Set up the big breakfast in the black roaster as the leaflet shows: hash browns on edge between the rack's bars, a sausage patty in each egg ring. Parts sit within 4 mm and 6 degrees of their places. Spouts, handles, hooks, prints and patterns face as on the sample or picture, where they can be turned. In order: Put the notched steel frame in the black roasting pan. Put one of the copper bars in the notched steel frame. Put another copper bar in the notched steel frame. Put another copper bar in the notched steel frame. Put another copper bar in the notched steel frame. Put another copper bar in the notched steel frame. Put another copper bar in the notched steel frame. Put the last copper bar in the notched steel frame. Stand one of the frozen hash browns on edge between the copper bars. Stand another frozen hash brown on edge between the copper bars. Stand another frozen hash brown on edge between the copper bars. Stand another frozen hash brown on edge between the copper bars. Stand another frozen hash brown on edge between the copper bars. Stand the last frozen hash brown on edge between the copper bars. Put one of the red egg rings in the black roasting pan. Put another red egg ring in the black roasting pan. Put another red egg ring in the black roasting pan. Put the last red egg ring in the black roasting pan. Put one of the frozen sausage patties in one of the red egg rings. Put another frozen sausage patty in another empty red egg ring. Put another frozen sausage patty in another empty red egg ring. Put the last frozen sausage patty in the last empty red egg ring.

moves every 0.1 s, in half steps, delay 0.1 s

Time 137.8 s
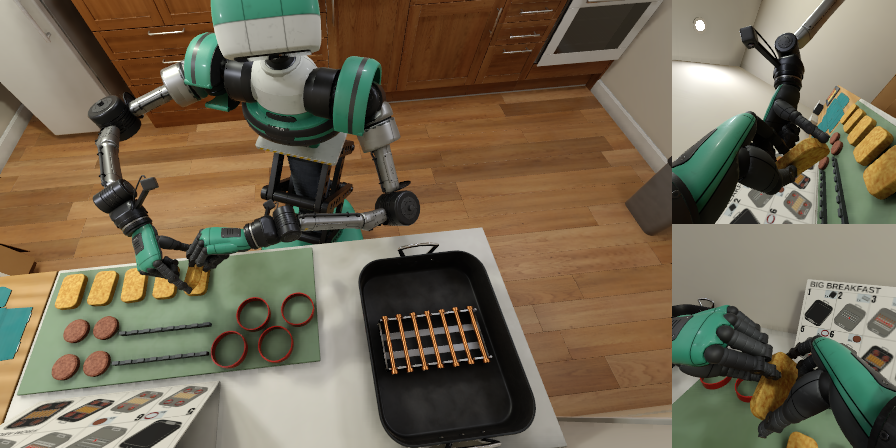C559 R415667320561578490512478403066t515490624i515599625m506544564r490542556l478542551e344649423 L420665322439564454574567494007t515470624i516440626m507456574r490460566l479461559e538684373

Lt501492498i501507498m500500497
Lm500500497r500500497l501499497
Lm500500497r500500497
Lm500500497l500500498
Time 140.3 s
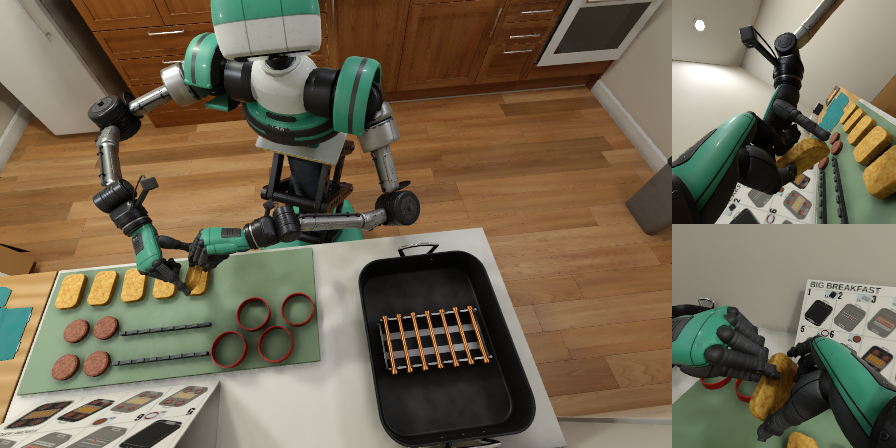C559 R415667320561578490512478403072t515487623i515605624m506544574r490541565l478540559e344649424 L420666322439564454574567494006t515469624i516440625m507455563r489458557l478458552e538684373

R475468504
R468472503t500501500i500499500 L507498498501500499500
R455482503500500503500t500506502i500495502m500500499r500500499l500500499 L521498495503500497500
R435498501500500506500t500502501i500498501m500500501r500499500l500501500 L542498486502500494500
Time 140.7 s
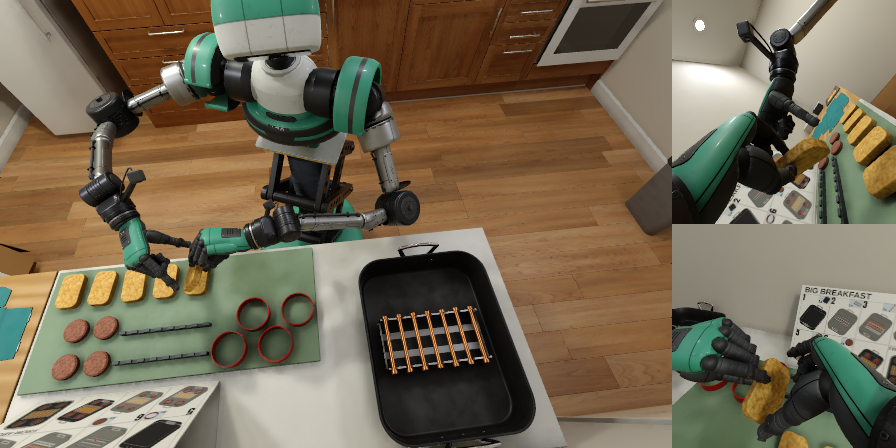C559 R410661321561578490512478403071t515488623i515604624m506544574r490541566l479539560e343648425 L421666322439565454575566494006t515469624i516440625m507455563r489458557l478458552e539684373

R414514501502502513500t500502501m500500501l500501500 L564498482504498490500
R401528500502502518500l500500501 L585498474506498484500
R397534499503502527500l500499500 L599500470509498481500
R397538499503504530500e494490513 L604498467509498481500
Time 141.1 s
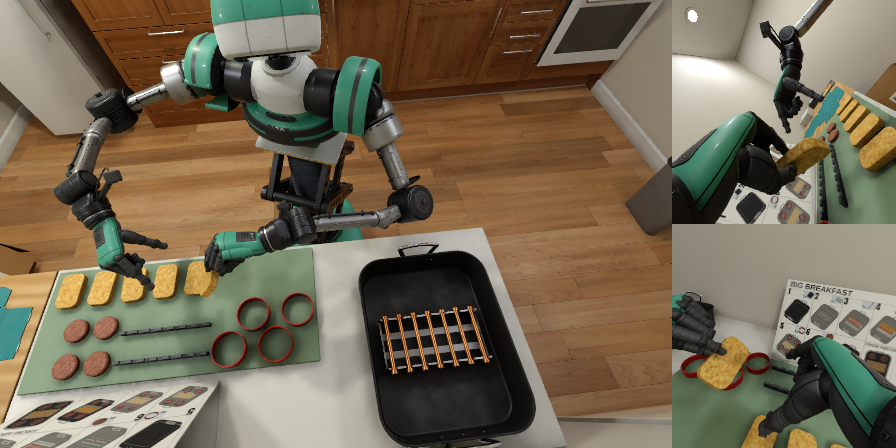C559 R394664321555583490512480403066t515491624i515601625m506544575r490540566l479540560e341647429 L432666319444570456579561497006t515469624i516440625m507455563r489458557l478458552e548679373

R398540498503504532500e495486509 L607498467507498483500
R397542499503504532500r500501500 L607498467509498481500
R398542498505504534500 L607500467509498481500
R398542498505504534500 L606500465509498481500
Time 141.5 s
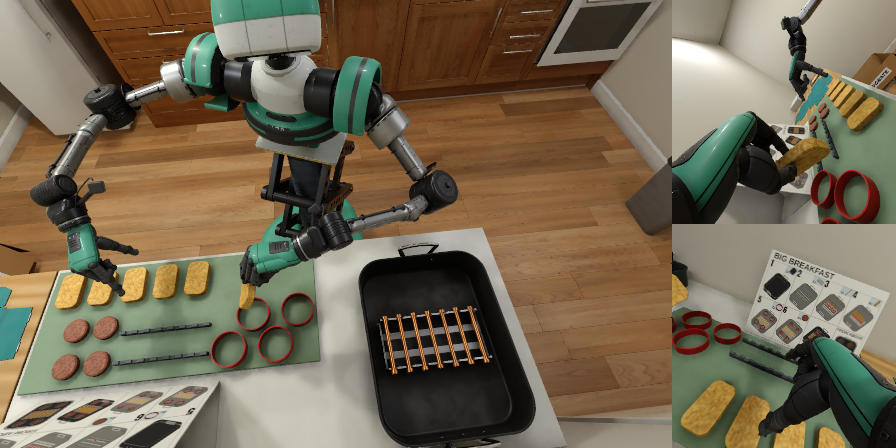C559 R372672320536593490514485402066t515491624i515601625m506544575r490540566l479539560e341646431 L454666312454579459586551501006t515469624i516440625m507455563r489458557l478458552e561669377

R399544496503504532500 L606500465507498480500
R398544498503504532500 L606498465507498480500
R398544498503504532500 L606498465509498481500
R398544498503504532500e502494491 L607498467509496481500
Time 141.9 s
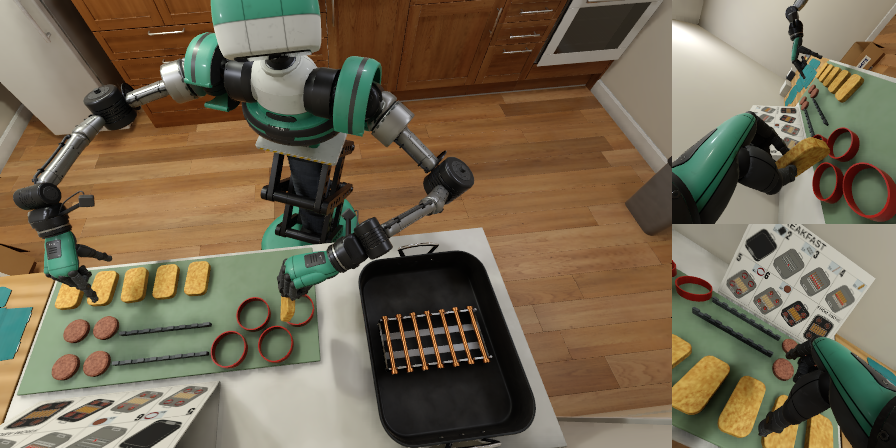C559 R350681319515599492514490401066t515491624i515601625m506544575r490540566l479539560e341646430 L476666305465586463592539505006t515469624i516440625m507455563r489458557l478458552e569662380

R398544498503504532500e503498487 L608498465509496481500
R404540497503504532500e506504484 L608500465507498480500
R413538498503502530500e507506483 L606500465507498480500
R430530497501502523500 L606504465507498480500
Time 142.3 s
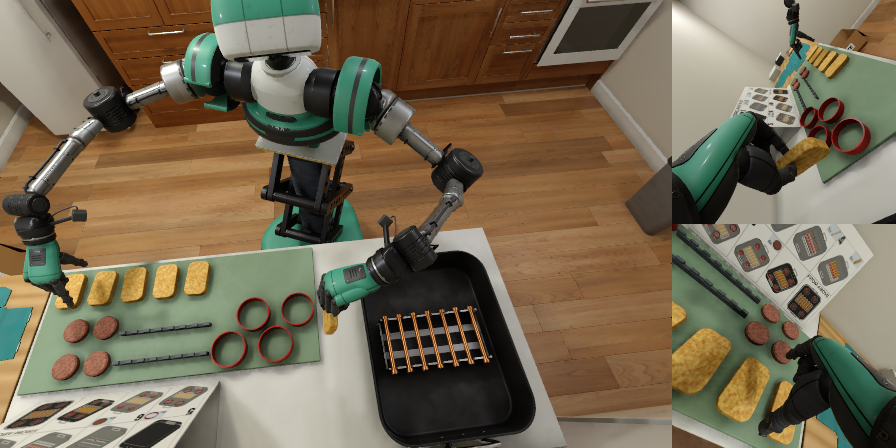C559 R329690319493600495512496401066t515491624i515601625m506544575r490540566l479539560e342646428 L499667299477592468596527509006t515469624i516440625m507455563r489458557l478458552e572656382

R450522499501502517500 L606512465509496481500
R472514499 L600524469509496481500
R489504501500500506500 L590536471509498481500
R497500500 L572548476507498483500
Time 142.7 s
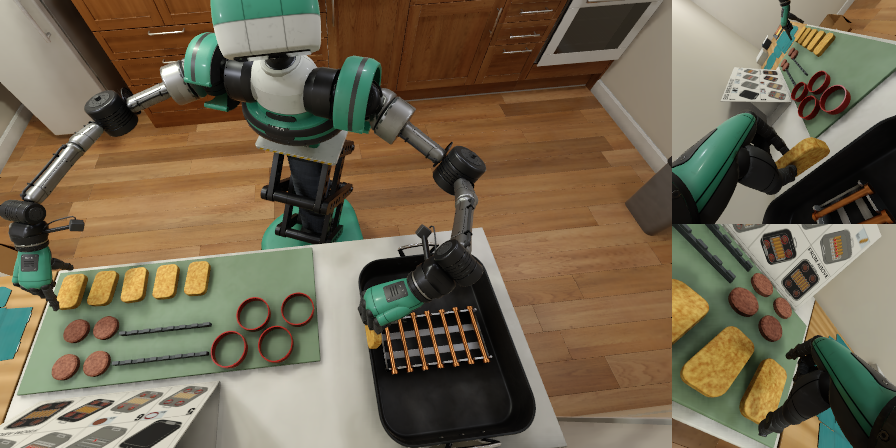C559 R318695318481598496512499401066t515491624i515601625m506544575r490540566l479539560e343647425 L518668293488595472598516511006t515469624i516440625m507455563r489458557l478458552e572653380

L553558483506498484500
L533558490503498487500
L517548493504498490500
L505532497
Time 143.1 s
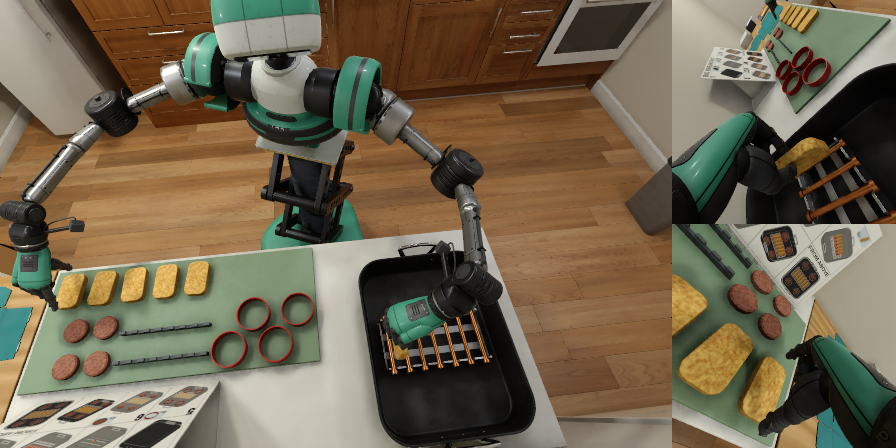C559 R317695318479598496512499401066t515491624i515601625m506544575r490540566l479539560e343647425 L532680289500597477599504513006t515469624i516440625m507455563r489458557l478458552e570654378

L500514500501500496500
hold
hold
hold
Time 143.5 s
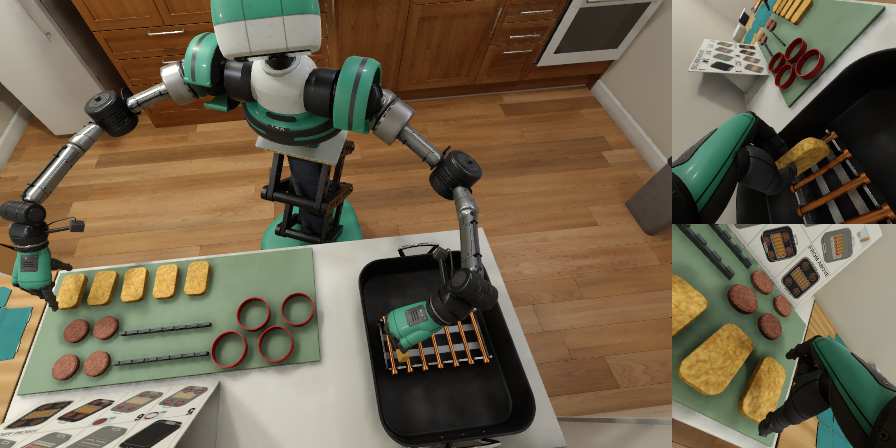C559 R317695318480598496512499401066t515491624i515601625m506544575r490540566l479539560e343647425 L533684288503598478599500513006t515469624i516440625m507455563r489458557l478458552e570655378

Rt500498499i500503499 L499504499
Rt500496499i500505499 L500512497
R500506503 L498522496
R500512503 L499528499501498499500
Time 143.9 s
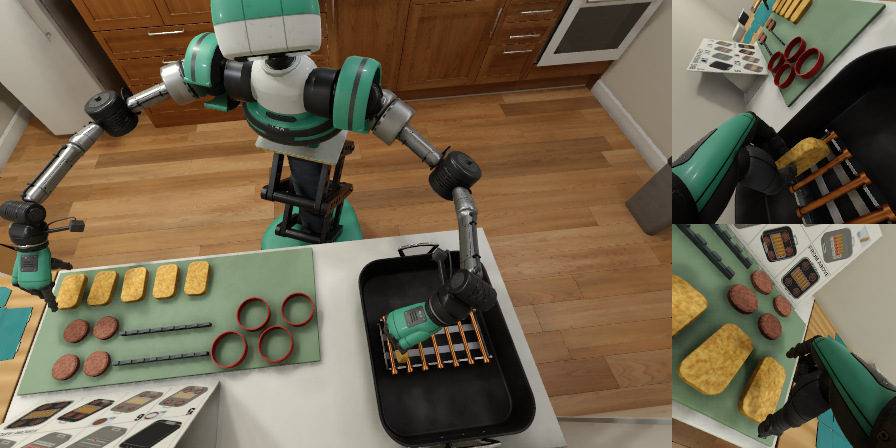C559 R317695318480598496512499401070t515489623i515604624m506544575r490540566l479539560e343647425 L533686288503598478599500513006t515469624i516440625m507455563r489458557l478458552e570656378

R500520503 L499530499
R499524501 L500528500
R499524501 L500526500
R500520500 L500526500
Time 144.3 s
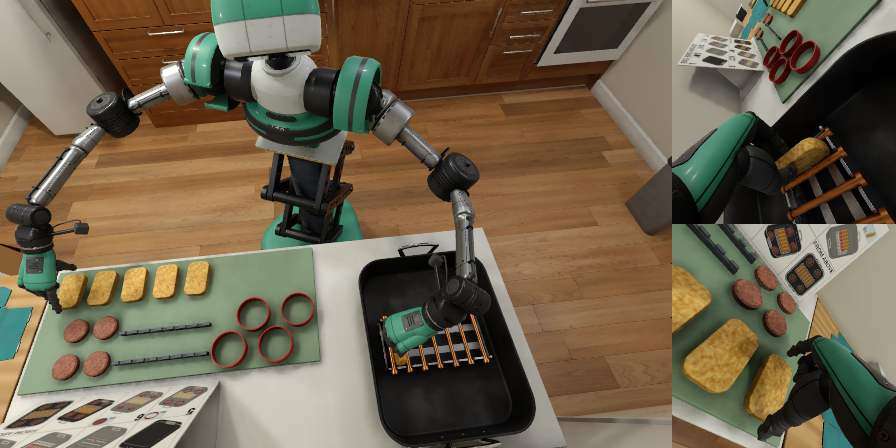C559 R317700319480598496512499401072t515487623i515606623m506544575r490540566l479539560e343648426 L533692288504598479599499514006t515469624i516440625m507455563r489458557l478458552e569657378

R501518501 L500520500e503500503
R501514501 L500516500
R500508500
hold
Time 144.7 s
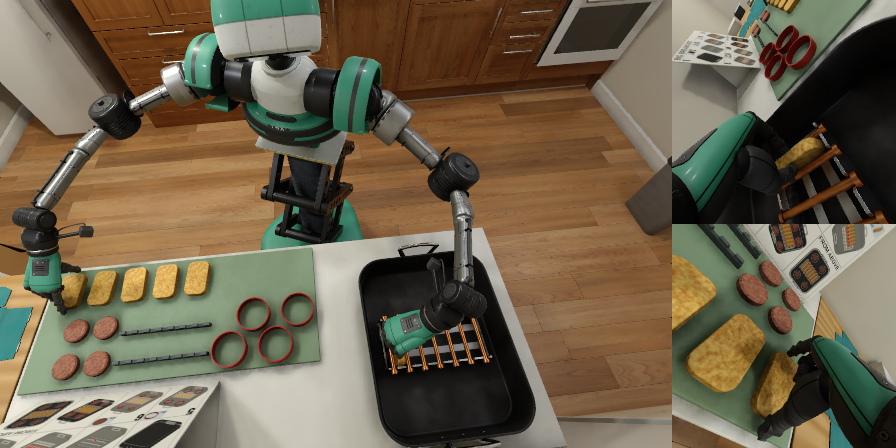C559 R317703319480598496512499401072t515487623i515606623m506544575r490540566l479539560e343650425 L533696288504598479599499514006t515469624i516440625m507455563r489458557l478458552e570658379

R500500500
Rt500507502i500491502 Lt501494499i501505499
Rt500509502i500488502 Lt500498500i500502500
Lt500501500i500499500
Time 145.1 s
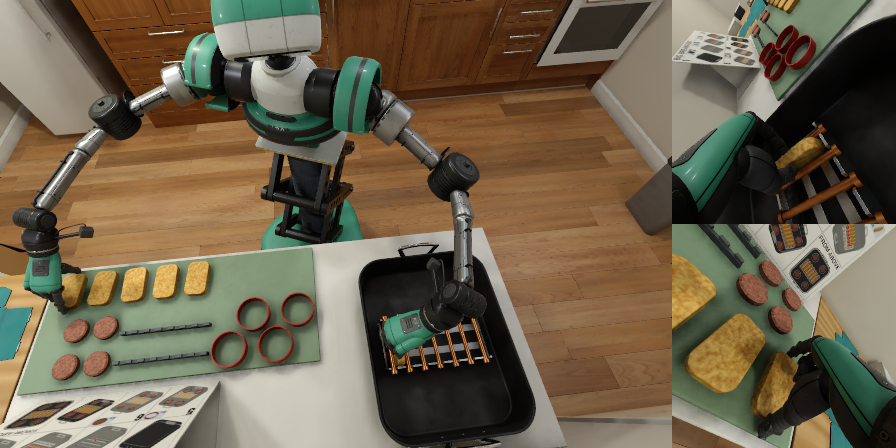C559 R317703319480598496512499401067t515490624i515601625m506544575r490540566l479539560e343650425 L533696288504598479599499514007t515469624i516440626m507455563r489458557l478458552e570658379

Ri500495501m500500499r500500499 Lt500502500
Rt500510502i500491502m500500497r500500497l501501498 Lt500502500i500498500
Li500499500
Ri500490502m500500497r500500497l501500497 Li500498500m500500501
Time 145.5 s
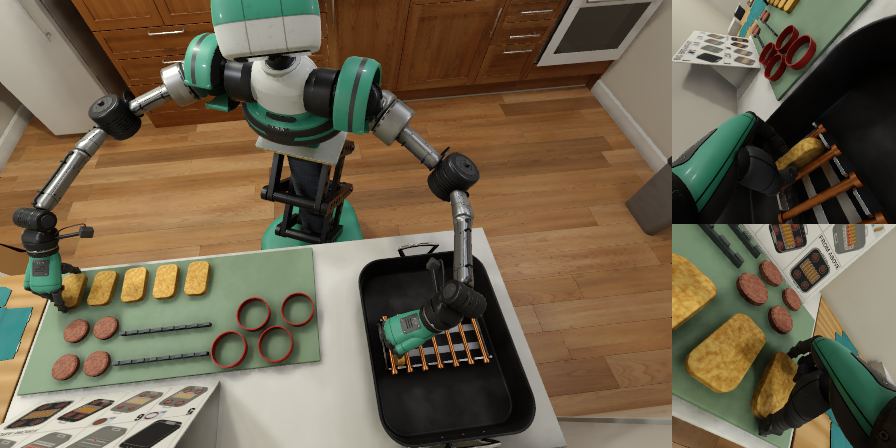C559 R317703319480598496512499401065t515492624i515599625m506544573r490540564l479539558e343650425 L533696288504598479599499514010t515471624i516438626m507455563r489458557l478458552e570658379

Rm500500497r500500497l500500497 Lt500499500i500498500m500499503r500501504l501502503
Rm500500497r500500497 Li499498500m500501507
Rm500500497r500500497l500500498 Lt500499500m500501504l500501506
Rm500500497r500500497l501501498 Lt500501500i500499500m499502505r501502503l500501504
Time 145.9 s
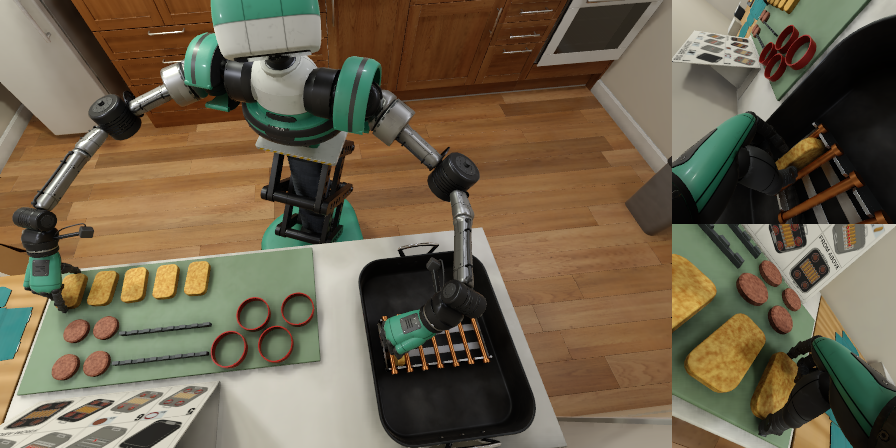C559 R317703319480598496512499401065t516491624i515599625m506544569r490540561l479539555e343650425 L533696288504598479599499514010t515471624i515436626m507456568r490459560l479460555e570658379

Lm499501504r501502503l500500503
Rm500500497r500501498l500501498 Lr500501503
Lm500500502l501500501
R500492500 L501494501m500500502r500500502
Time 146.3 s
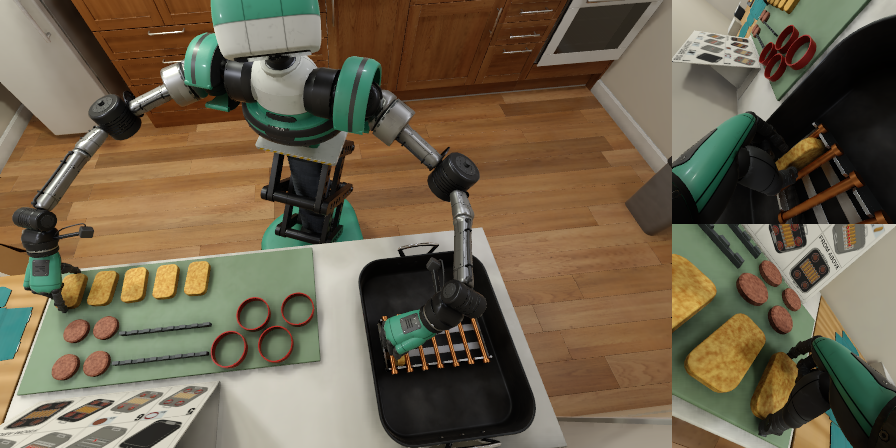C559 R317703319480598496512499401065t516491624i515599625m506544565r490541558l479541553e343650425 L533696288504598479599499514011t515472624i516435626m506457572r490461564l478461558e570658379

R500480500t499510502m500501499r499501499l500501499 L501480501r500499502
R506464500 L500464503t500505500i500495500l500500501
R516452500500500497500 L496454504t500507500i500493500
R535444499500500494500 L481446512499502504500
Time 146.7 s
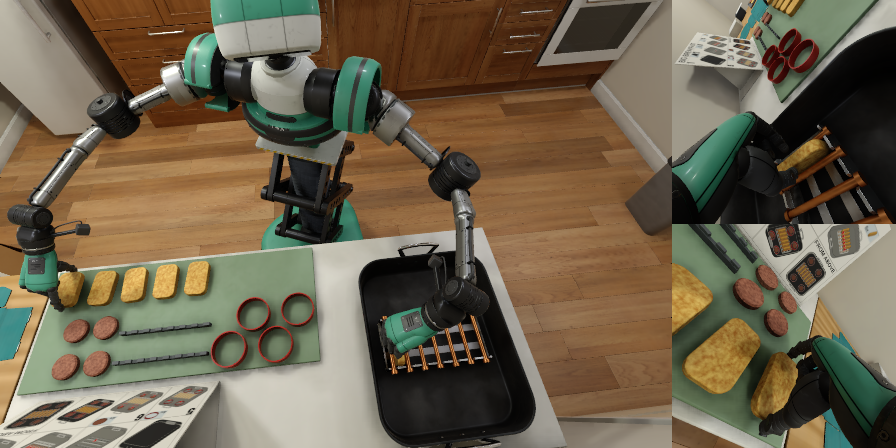C559 R318699319480598496512499401065t515492624i515599625m506545564r490542557l478542552e343649426 L533692288504598479599499514015t515475624i516432626m506457574r490460566l479461559e570657379

R561442498500500492500 L459440522498502509500i499497500
R585448495499500489500e494478510 L437440532494502513500
R600458496499498480500 L422446540490502520500
R604466494499498475500 L412452545490504526500
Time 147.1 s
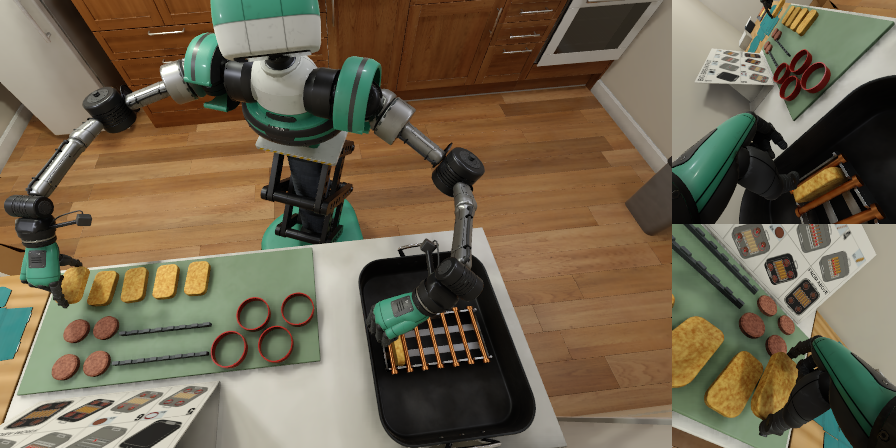C559 R331688318486599496512497401065t515492624i515599625m506545564r490542557l478542552e342645427 L523680292497597476599506513021t515479624i515428626m506457574r490460566l479461560e572655380

R607474494498496472500 L408458547488504529500
R609478492498496472500 L406462548488504529500e522490530
R609478492500496470500 L406466548488504529500e519492527
R607478494498496469500t501510502r500501499 L405466547489504530500e512498519
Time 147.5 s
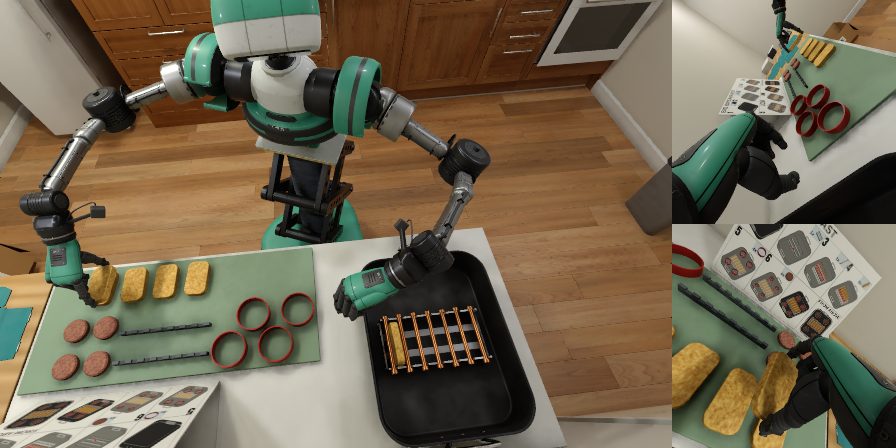C559 R354683317505600494513494401065t515492624i515599625m506545564r490542557l478542552e342645427 L504671301479592468596526509021t515479624i515428626m506457574r490460566l479461560e576654386

R609482495498496469500 L404468548488504532500
R609482495497498470500 L405468547486504531500
R609478492498498472500 L405466547486504531500
R607480494498496472500e510506482 L404470545488506529500
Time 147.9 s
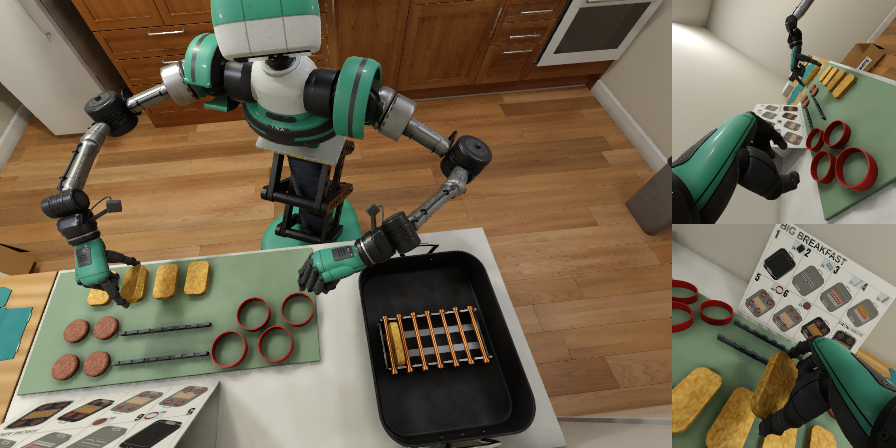C559 R376679316525596493514490402065t515492624i515599625m506545564r490543556l478542551e343647425 L484664310460583461589545504021t515479624i515428626m506457574r490460566l479461560e578654389

R609480492498496469500e512506481 L402472544488504529500
R607482494498496469500 L405476538490504523500
R609484495498496469500 L411482534493502517500
R607482494497496470500 L426488523495502512500
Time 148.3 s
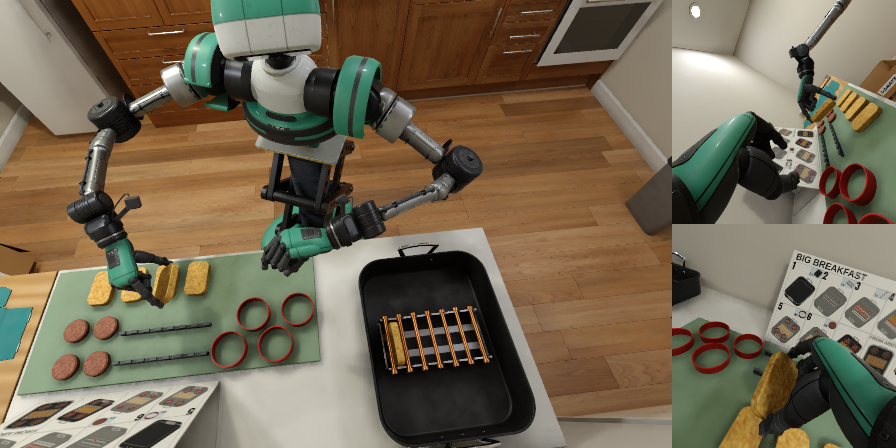C559 R399675314545589494514486402065t515492624i515599625m506545564r490543556l478542551e345649421 L464659318445571456580560497021t515479624i515428626m506457574r490460566l479461560e574661387

R609482492497498470500 L446498513
R610482494498498472500e521516470 L468504503
R610482494498496472500e524514467
R604482494498496472500
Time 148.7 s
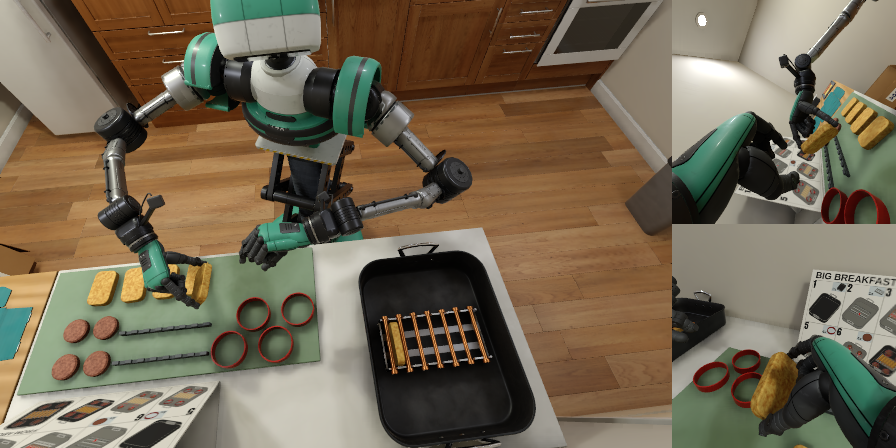C559 R422671313562578494513482402065t515492624i515599625m506545564r490543556l478542551e350652415 L454658320442569455578563496021t515479624i515428626m506457574r490460566l479461560e568665382

R593482495497498473500
R575486497497498479500
R554490497498498485500
R531494498500500492500
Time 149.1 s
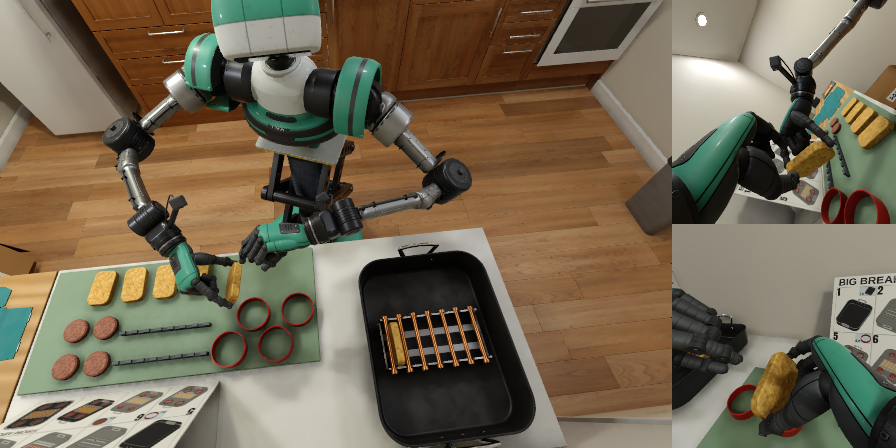C559 R440668312574567494512479403065t515492624i515599625m506545564r490543556l478542551e355656409 L454658320442568455578563496021t515479624i515428626m506457574r490460566l479461560e568666382

R513498501
R504498501499500499500
hold
hold
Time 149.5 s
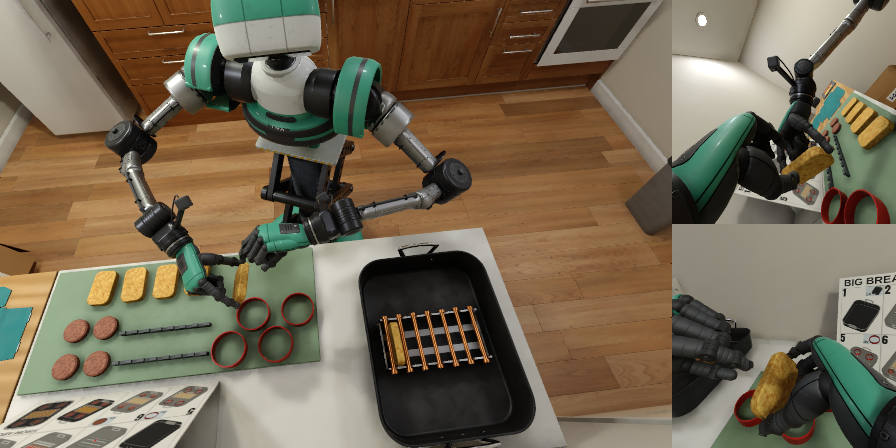C559 R443668312576565494512478403065t515492624i515599625m506545564r490543556l478542551e357657408 L454658320442568455578563496021t515479624i515428626m506457574r490460566l479461560e568666382

L495502493
L489506488500500503500
L483512483500498503500
L479520481500498503500
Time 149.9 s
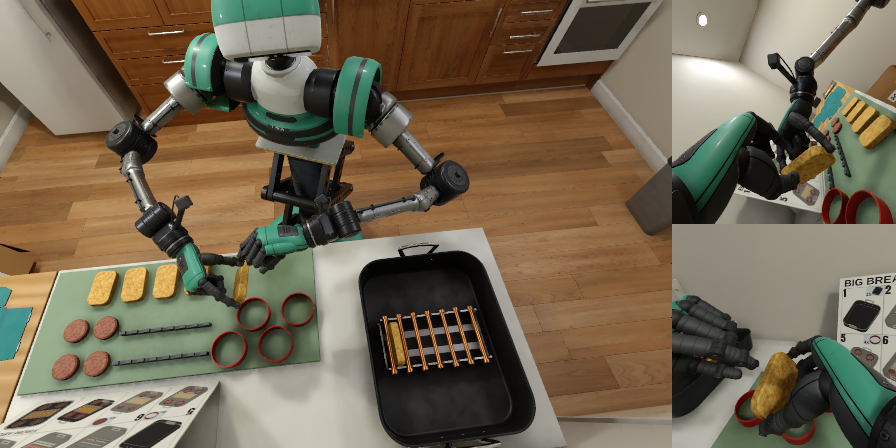C559 R443668312576565494512478403065t515492624i515599625m506545564r490543556l478542551e357657408 L453659319442568455577564496021t515479624i515428626m506457574r490460566l479461560e567667381

L479522481
L481522486499500501500
L484516488
L487514491
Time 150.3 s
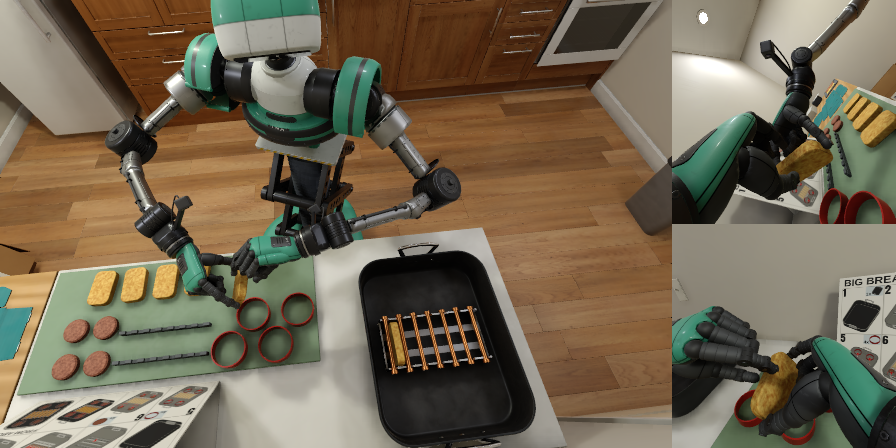C559 R443668312576565494512478403065t515492624i515599625m506545564r490543556l478542551e357657408 L449664315441567455577564496021t515479624i515428626m506457574r490460566l479461560e563671379

hold
hold
hold
Lt500494500i500506500
hold
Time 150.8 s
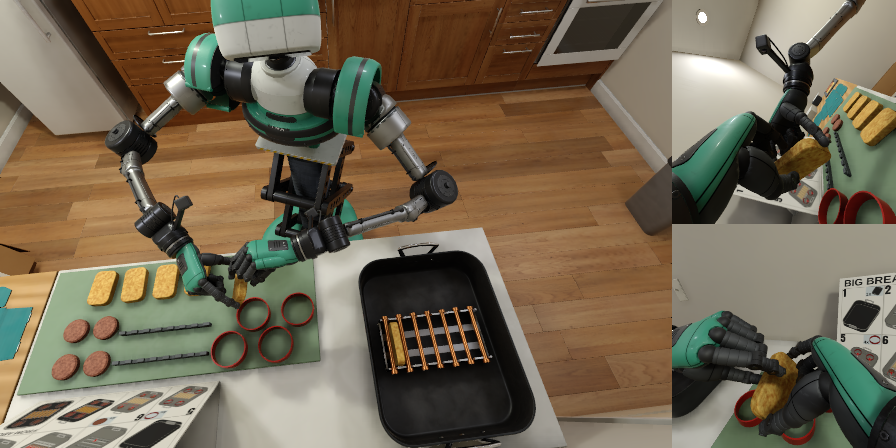C559 R443668312576565494512478403065t515492624i515599625m506545564r490543556l478542551e357657408 L447665314441567455577564496021t515478624i515428626m506457574r490460566l479461560e561672378

Lt500495500i500507500
Lt500496500i500507500
Lt500496500i501507500
Lt500496500i501507500
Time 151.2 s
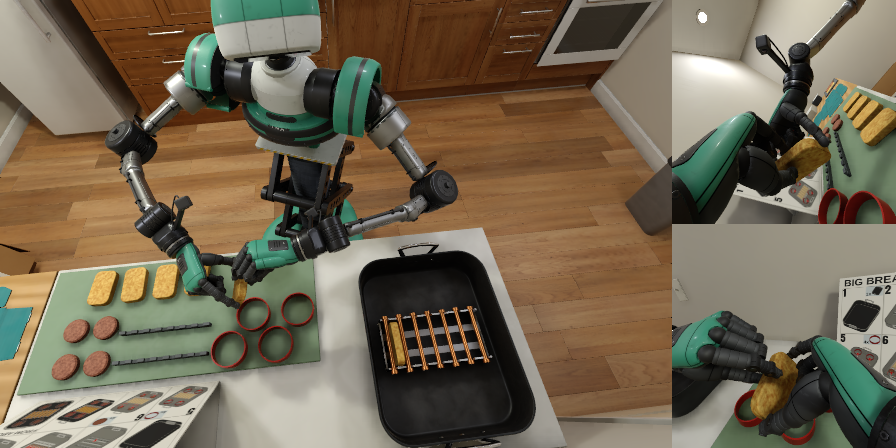C559 R443668312576565494512478403065t515492624i515599625m506545564r490543556l478542551e357657408 L447665314441567455577564496009t515472624i515437626m506457574r490460566l479461560e561672378

Lt500496500i501507500
Lt500498499i500504498
Lt500494498i501508497m500500498r500500498l500500498
Lt500492498i501508497m500500497r500500497l501500497
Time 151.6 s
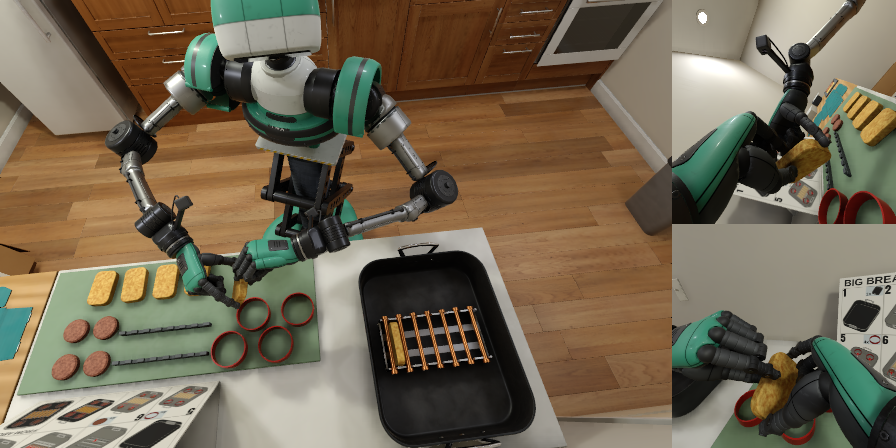C559 R443668312576565494512478403065t515492624i515599625m506545564r490543556l478542551e357657408 L447665314441567455577564496007t515471625i516441626m506457574r490460566l479461560e561672378

Lt500491498m500500497r500500497
Lm500500497r500500497l501499497
Lt501492498m500500497r500500497
Lm500500497r500500497l500500498
